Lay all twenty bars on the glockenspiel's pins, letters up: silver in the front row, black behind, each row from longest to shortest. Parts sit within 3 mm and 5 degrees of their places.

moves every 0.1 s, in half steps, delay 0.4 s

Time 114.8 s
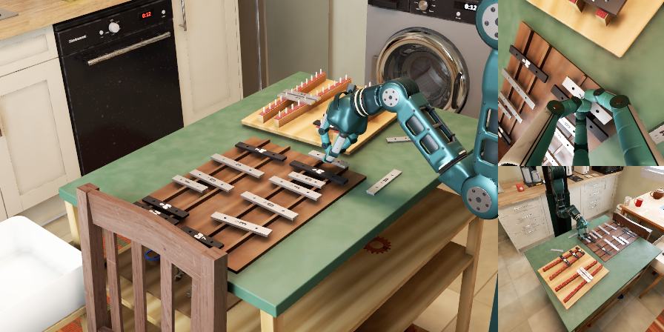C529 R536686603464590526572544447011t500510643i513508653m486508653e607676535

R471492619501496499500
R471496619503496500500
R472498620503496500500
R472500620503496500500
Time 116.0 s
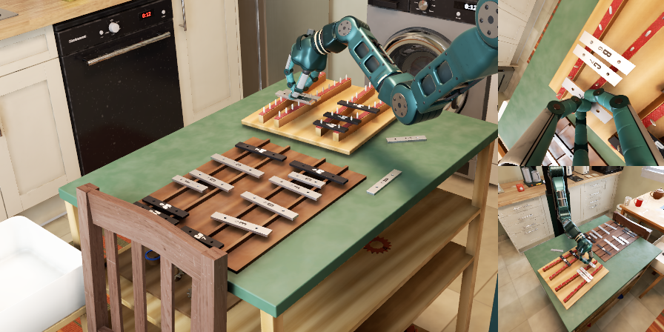C529 R520676668464590524577543453011t500509643i513507653m486508653e581652589

hold
hold
hold
R501504499499502499500
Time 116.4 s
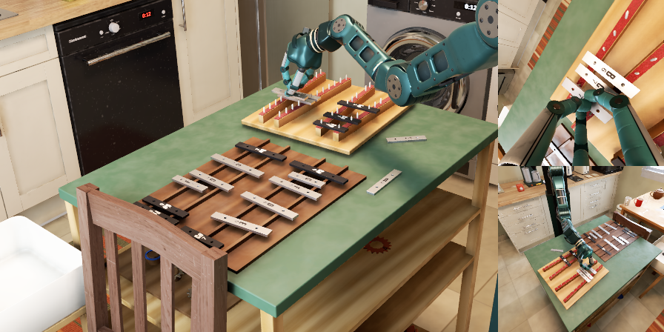C529 R517678678463590525577544453011t500510643i513507653m486508653e579644596

R500506500497506497500
R500508500
R500508500
R500512500
R500512500
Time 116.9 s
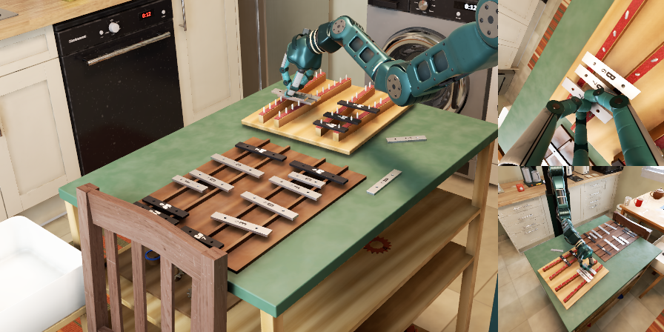C529 R517679678464590525576544453011t500510643i513507653m486508653e579644596

R500512500
R500512500
R501508499
hold
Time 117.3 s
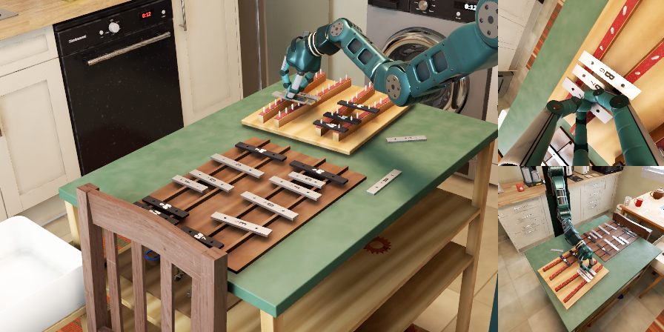C529 R517681678465590525576543451011t500509643i513507653m486508653e579644596

hold
hold
Rt500498501i478487484m523487484
Rt500485507i489493492m512493492
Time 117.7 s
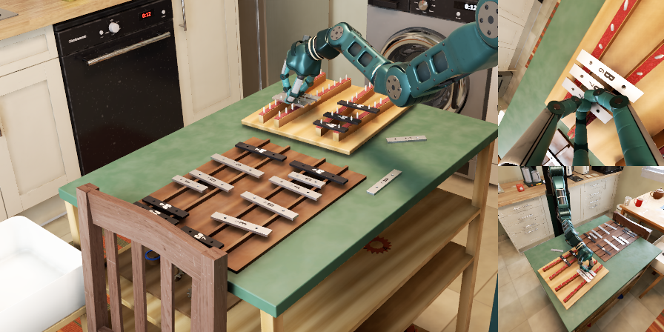C529 R517684678465590525576543451011t500509643i513507653m486508653e579645595

Rt500472510i502501498m499500498
Rt500476507i507504500m494503500
Rt500481504i508505501m494504501
Rt500491501m494503501
Ri503502500m498501500
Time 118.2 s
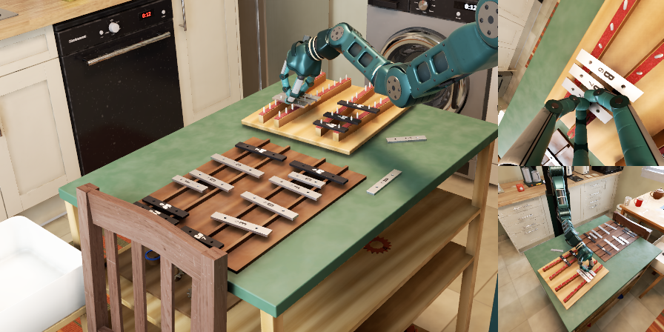C529 R517684678465590525576543451006t500502646i513508652m485508652e579645595

Rt500497500i501501500
hold
hold
R503492500i501501501
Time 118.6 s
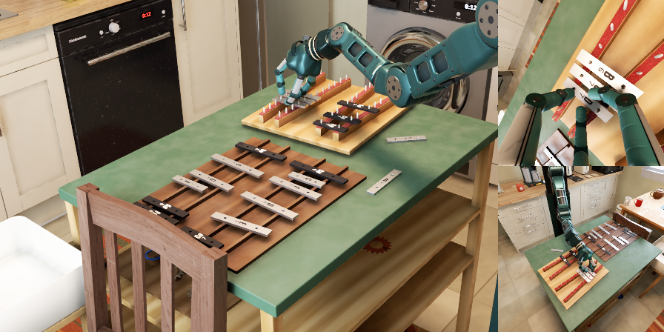C529 R517683678465590525576543451028t500479653i519511652m480512653e579645595

R504476498
R521466489501498499500
R547464472500494500500
R574472459499488499500i499500500
R595484448497482497500
R607494441497478497500
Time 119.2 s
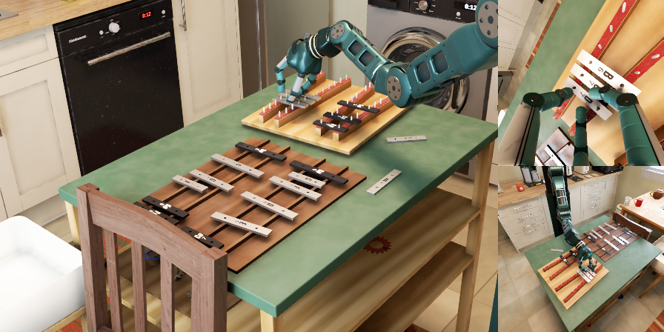C529 R518681678465590525576543451030t500477653i521512653m480512652e579645595

R610500438497474497500
R610500438497472497500
R610500438497470497500
R611502436496470496500
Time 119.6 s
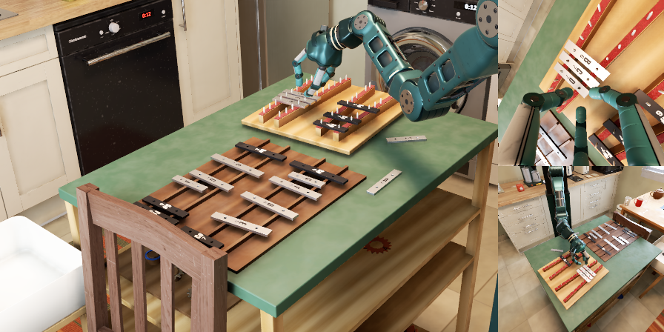C529 R532675670464591522580542457030t500477653i520512653m480512652e588653591

R613506438496472496500
R606514442494474497500
R598526445496478499500
R580540453497482497500
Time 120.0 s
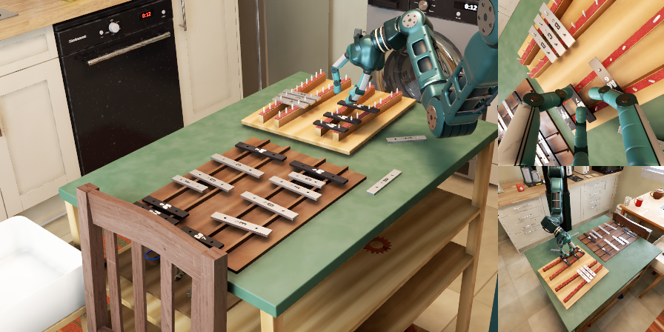C529 R556675656462591515587540473030t500477653i520512653m480512652e601660585

R556554467497488497500
R532554483
R514546494499496499500
R504532498
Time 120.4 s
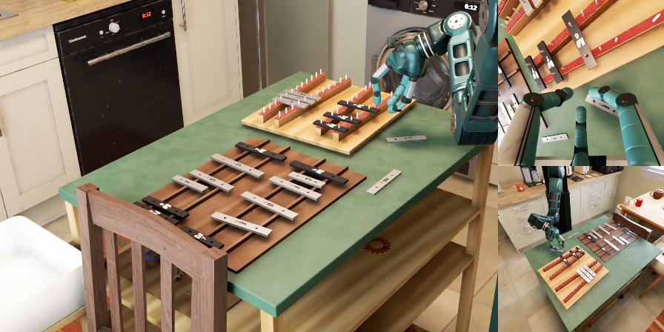C529 R579678643462592506592539489030t500477653i520512653m480512652e611663580

R500514500500500500500
hold
hold
hold
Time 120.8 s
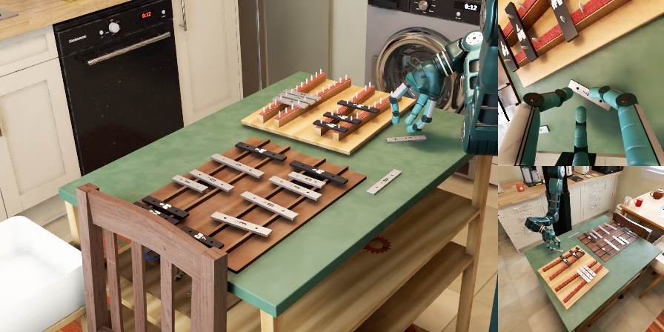C529 R587688638462593503592538493030t500477653i520512653m480512652e614666575

R499510499
R497522497
R497524497
R500518500
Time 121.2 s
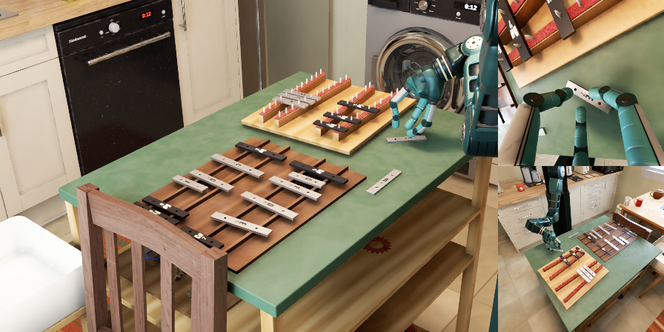C529 R587691638462593503592538494030t500477653i520512653m480512652e614666575

R500510500
hold
R500500500
hold
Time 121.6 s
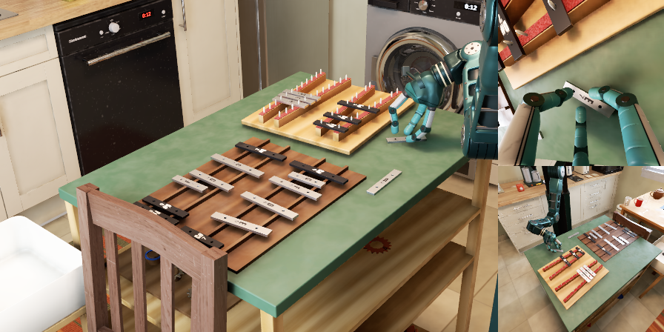C529 R587695638463593502592538494030t500477653i520512653m480512652e614667573

Rt500503500i497498500m502499500
Rt500506500i495497500m504498500
hold
Rt500506500i495497500m504498500
Rt500506500i495497500m504498500
Rt500506500i498499500m504498500
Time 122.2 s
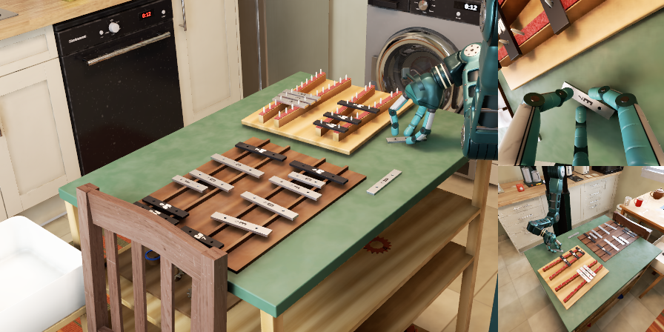C529 R587695638463593503592538494027t500478653i519511653m481511652e614667573

Rt500506500i500500499m499500500
Rt500506500
Rt500506500
Ri499500500m501499500
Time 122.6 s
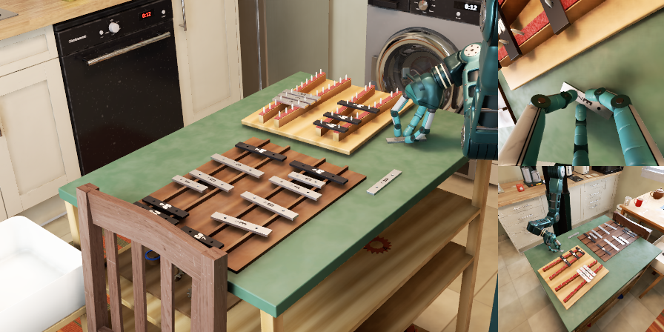C529 R587695638463593503592538494017t500485653i515508653m484509653e614667573

Rt500504497i493496497m508496497
Rt500503497i492496497
Rt500504497i491495496m509495496
Rt500503499i491495496m510495496
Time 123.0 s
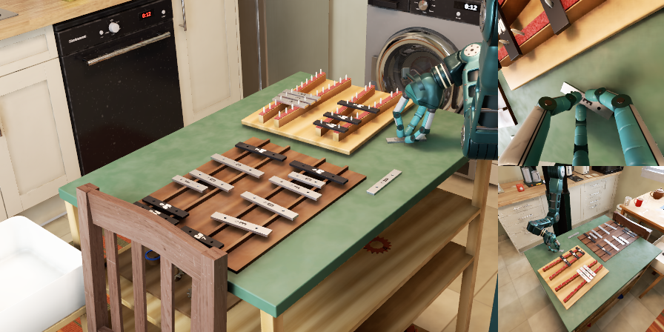C529 R587695638463593503592538494012t500493653i514508652m484510652e614667573

Rt500504499i490494495m511494495
Rt500503498i488493494m512493494
Rt500503498i487493493m513493493
Rt500503498i486492493m514492493
Ri485491492m515491492
Rt500503498i484491491m516491491
Rt500503498i483490490m517490490
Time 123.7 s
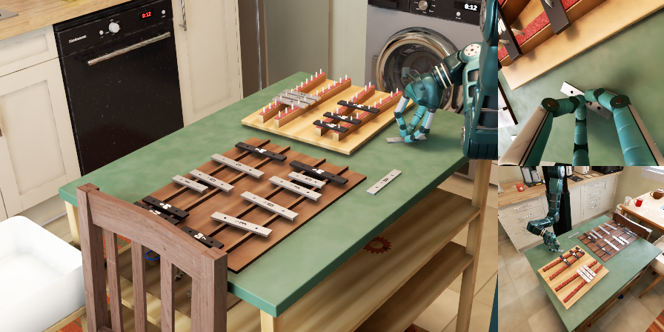C529 R587695638463593503592538494005t500501648i513508652m485508652e614667573

Rt500504498i482490489m518490489
Rt500504498i481489488m519489488
Rt500504498i480489488m520488488
Rt500503498i479488487m521488487
Rt500503498i478487486m522487486
Rt500503498i477487485m523487485
Rt500503498i476486484m524486484
Rt500502498i475486483m525486483
Rt500502498i474485482m526485482
Rt500501499
hold
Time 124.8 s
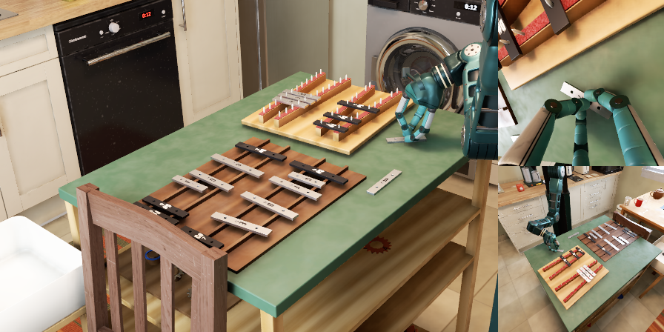C529 R587695638463593503592538494009t500507645i513508653m486508653e614667573

hold
R499484501
R496462502
R483440509500502500500
R464432516500506500500
R435438530500514500500
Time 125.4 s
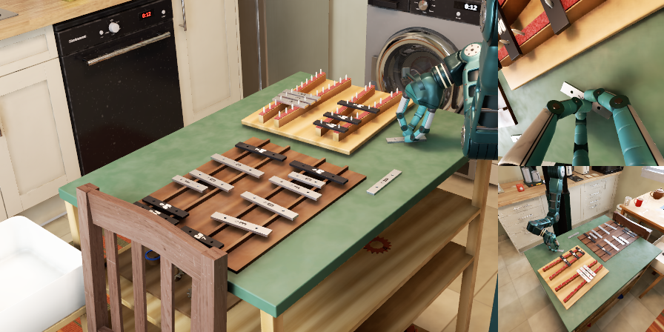C529 R587695638463593502592537494011t500510642i513507653m485508653e614667573

R407452543500522500500
R391468550500528500500
R385484553503534500500
R385496553503538500500
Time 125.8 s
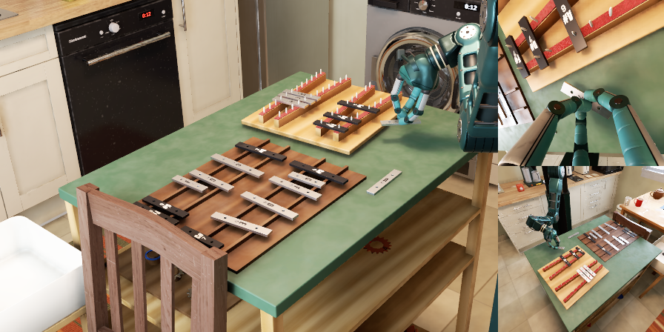C529 R581682641463593504592537491011t500510642i513507653m485508653e613665577

R385500553504540501500
R384500554504540501500
R385500553504538501500
R389500551504534501500
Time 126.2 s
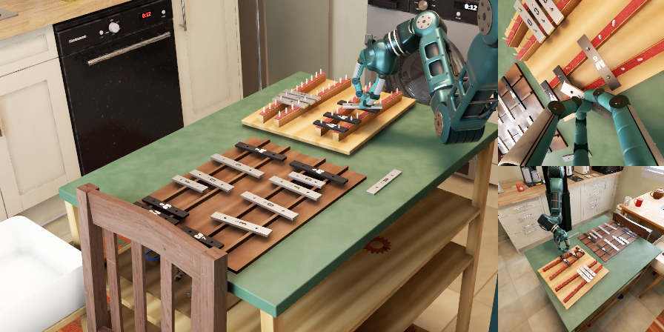C529 R558677652465593512588537471011t500510642i513507653m485508653e603662582

R398502548503530500500
R411502541503524500500
R429504533503518500500
R453510522503512500500
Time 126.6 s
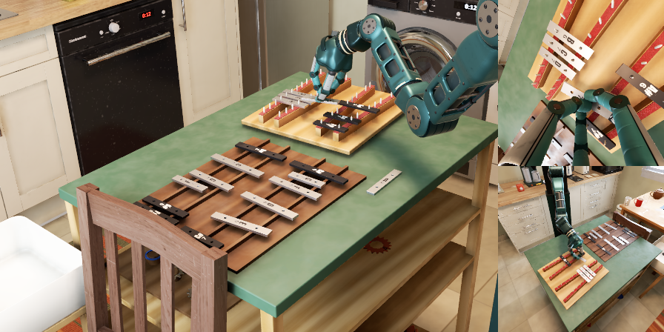C529 R533676663470593522577537448011t500510642i513507653m486508653e589658585

R474516514
R492514506501502501500
hold
R503502500
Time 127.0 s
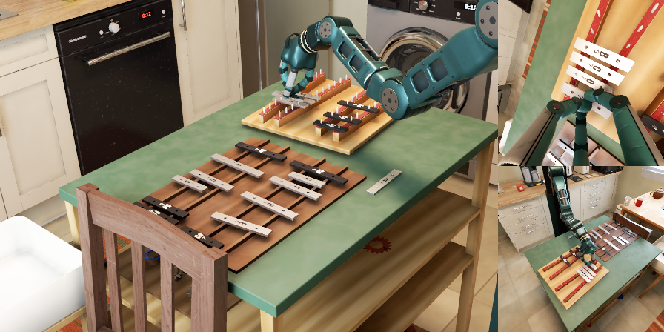C529 R517677671474593527568538437011t500510642i513507653m486508653e576649590

hold
R500500500
hold
R501504501
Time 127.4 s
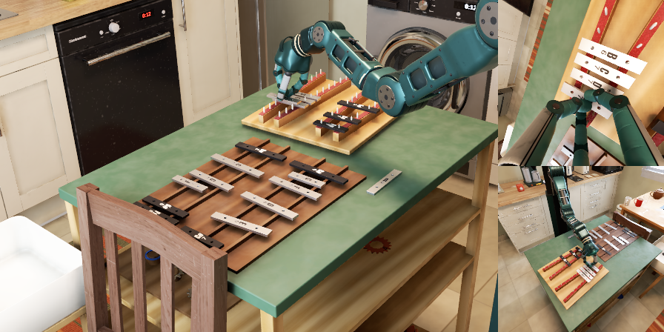C529 R513679673474592528566538436011t500510642i513507653m486508653e573647590

R501506501
R501508501
R500508500
R500510500
R500512500
R500512500
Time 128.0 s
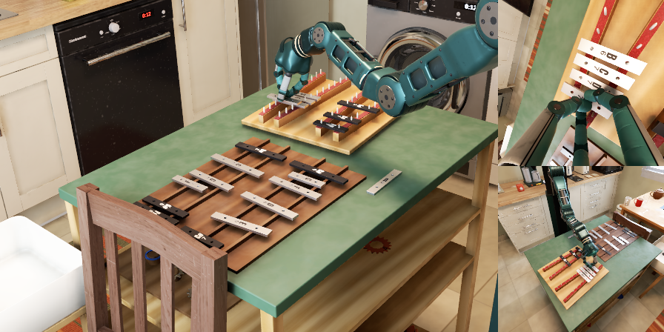C529 R513680673474592528566538436011t500510642i513507653m486508653e574647590

R500512500
hold
hold
hold
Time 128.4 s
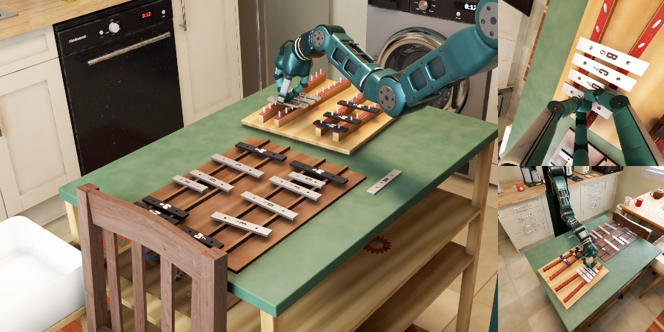C529 R513682673474592528566538436011t500510642i513507653m486508653e574647590

Rt500496503i477487484m523487485
Rt500485507i488493492m512493492
Rt500475508i502501498m499500498
Rt500474508i507504500m494503500
Rt500479505i508505500m494504500
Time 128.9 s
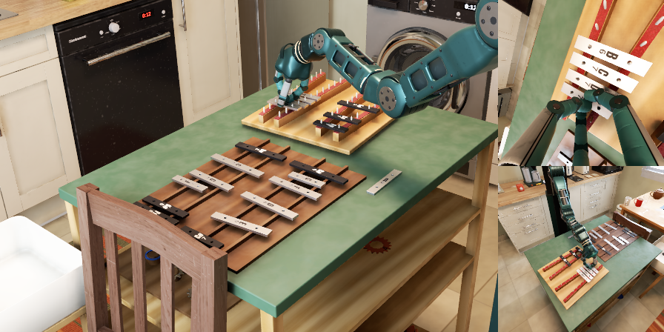C529 R513684673474592528566538436011t500510642i513507653m486508653e574648590

Rt500489502
Ri503502500
hold
Rm500500501
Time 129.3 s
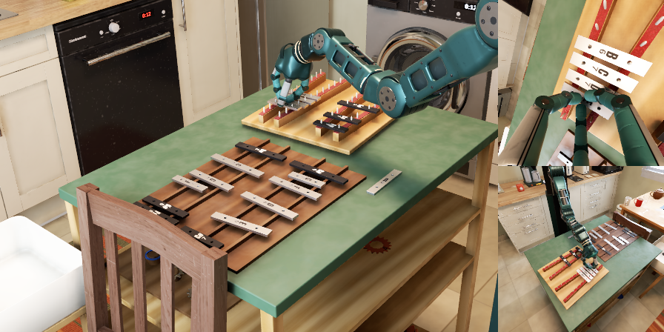C529 R513684673474592528566538436014t500488651i514508651m485509651e574648590

hold
R500494497m501500500
R498480493i501500501
R490472475500498500500
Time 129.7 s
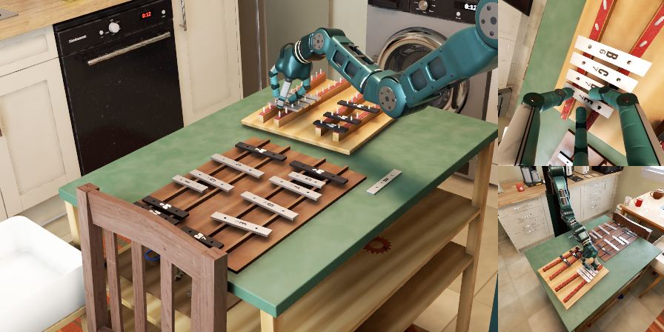C529 R513683673474592528566538436030t500477653i520512652m479512652e574648590

R483474447500494500500
R475484421500490500500i499500500
R467492400497484500500
R463498391497480500500
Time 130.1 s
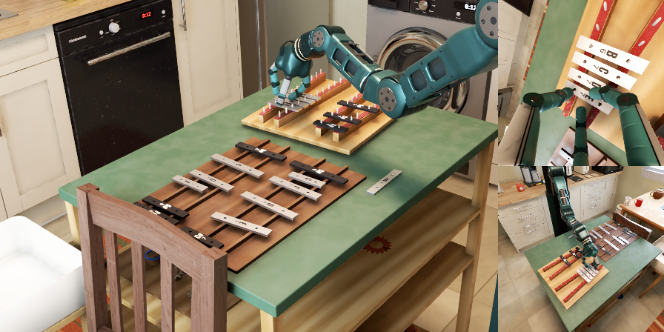C529 R513681672474592528566539436030t500477653i521512652m480512652e574648589

R462500387497478500500
R463504389497478500500
R466508394497480500500
R471516409497484500500
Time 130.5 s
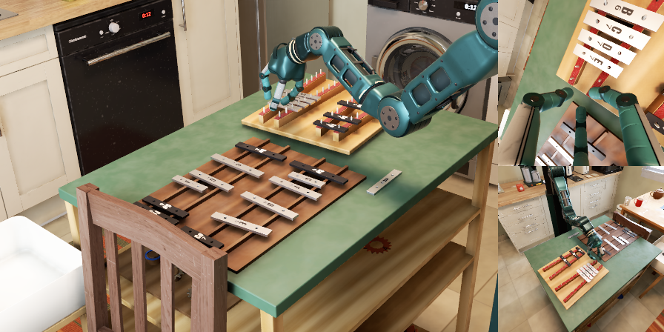C529 R507677654471592525572538442030t500477653i520512653m480512652e573654581

R475526429497488500500
R483532453
R493534478500496500500
R498526493500498500500
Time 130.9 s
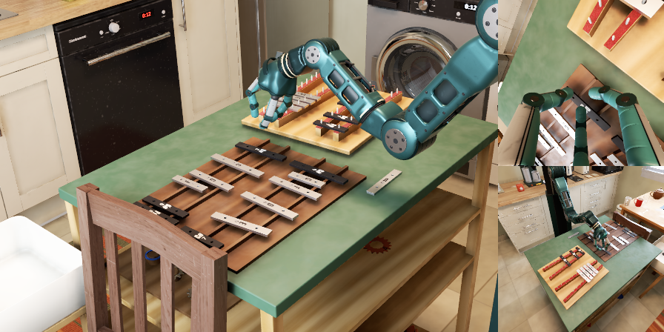C529 R499679630467592520580538453030t500477653i520512653m480512652e574661570

R500512500
hold
hold
hold
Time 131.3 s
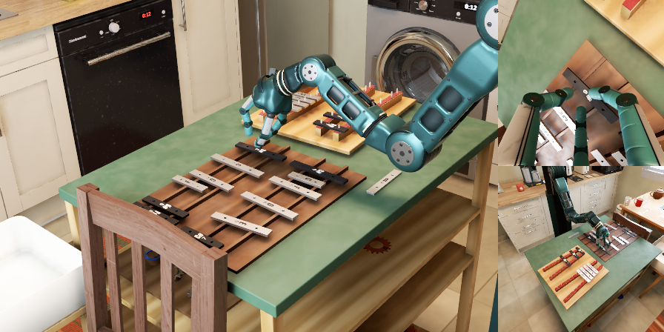C529 R496685621467593518582538457030t500477653i520512653m480512652e575665564

R500512500499494499500
R500522500499488499500
R500522500
R500518500
R500512500
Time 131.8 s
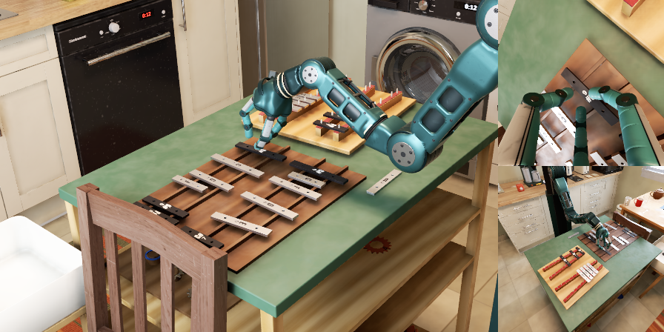C529 R496686621467593518582538457030t500477653i520512653m480512652e576665563

hold
hold
Rt500503500i497498500m502499500
Rt500505500i495497500m504498500
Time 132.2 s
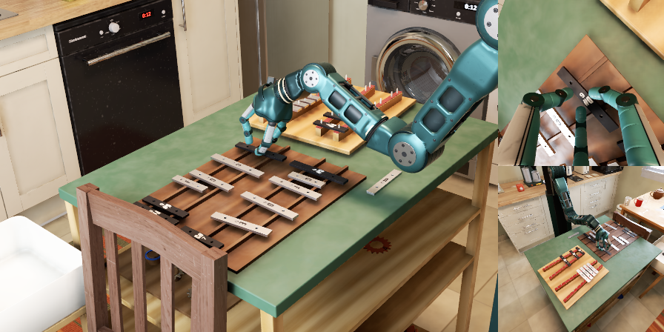C529 R496690621466593515584537461030t500477653i520512653m480512652e576665563

Rt500505500
Rt500505500i495497500m504498500
Rt500505500i495497500m504498500
Rt500505500i499499499m499500500
Rt500505500m499500500
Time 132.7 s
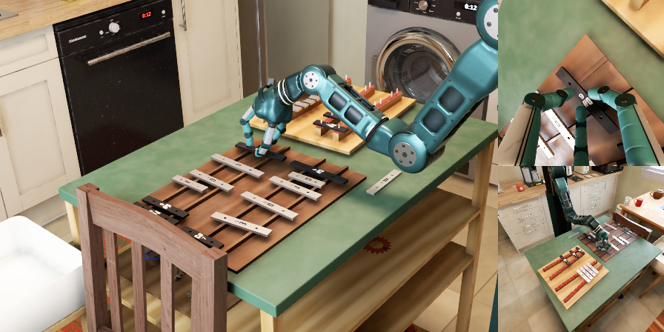C529 R496691621466593515584537461028t500478653i519511653m481511652e577665563

Rt500505500i500500499
Rt500505500
Rt500505500
Rt500505500
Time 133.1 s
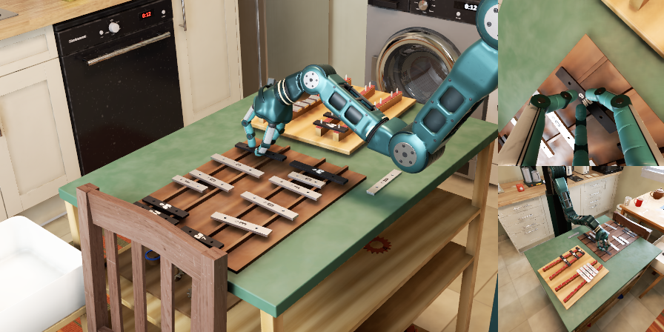C529 R496691621466593515584537461017t500486653i515509654m483510653e577665563

Rt500502498i496498498m504497498
Rt500504497i492495496m508495496
hold
Rt500504499i492495497m508496497
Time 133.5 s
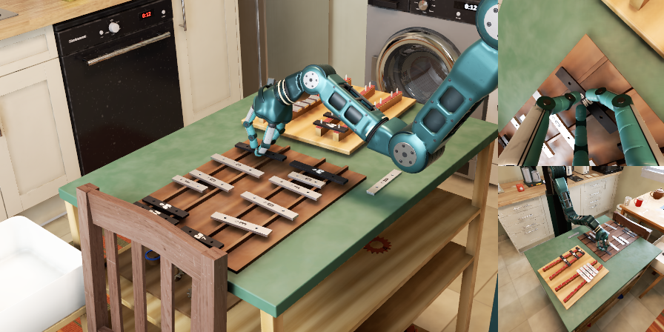C529 R496691621466593515584537461015t500491653i516509653m483510653e577665563

Rt500503499i491495496m509495496
Rt500503499i490494496m510494496
Rt500503498i489494494m511494495
Rt500503498i488493494m512493494
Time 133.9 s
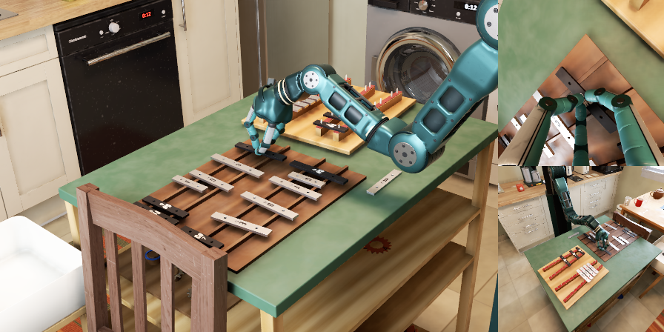C529 R496691621466593515584537461008t500496650i514508652m485509652e577665563

Rt500503498i487492493m513493493
Ri486492492m514492492
Rt500503498i485491491m515491491
Rt500503498i484491490m516491491
Rt500503498i483490489m517490490
Rt500503498i482489489m518490489
Rt500503498i481489488m519489488
Rt500503498i480488487m520488488
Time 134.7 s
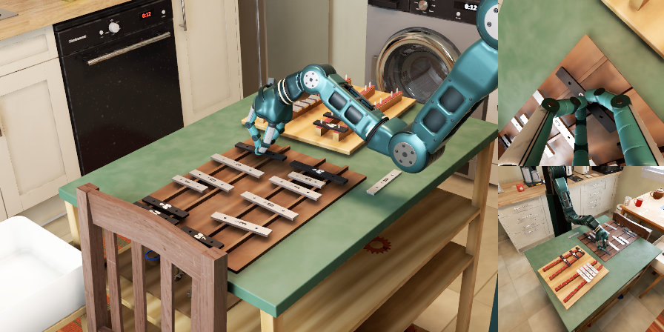C529 R496691621466593515584537461007t500503647i514508652m485508652e577665563

Ri479488486m521488487
Rt500502499i478487485m522487486
Rt500502499i477487485m523487485
Rt500502498i476486483m524486484
Rt500502498i475486482m525486483
Rt500501499
hold
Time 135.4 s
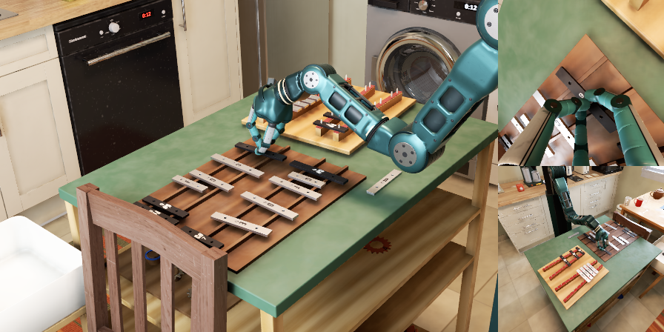C529 R496691621466593515584537461010t500508644i514508652m485508652e577665563

hold
R500484500
R504466504
R518450516
R535446529
R559452551
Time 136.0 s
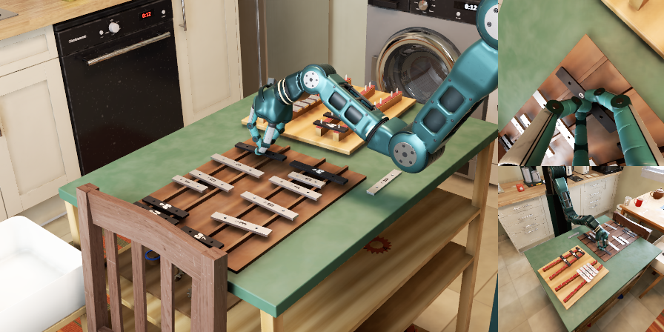C529 R496691621467593515584537461011t500510642i514508652m485508652e577665563

R578466565
R590482573
R595492577
R595496577
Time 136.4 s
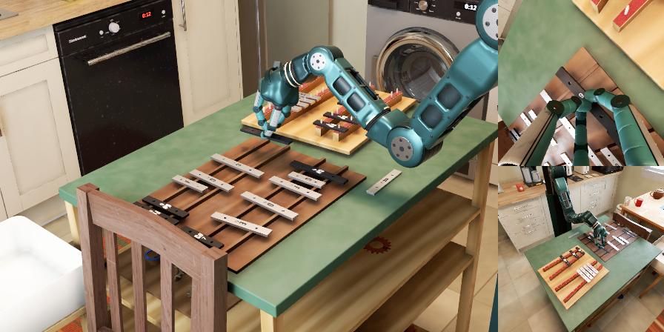C529 R500682625466593516584537461011t500509642i514508652m485508652e576664567

R593498579501500499500
R593500576
R593500576
R595500577
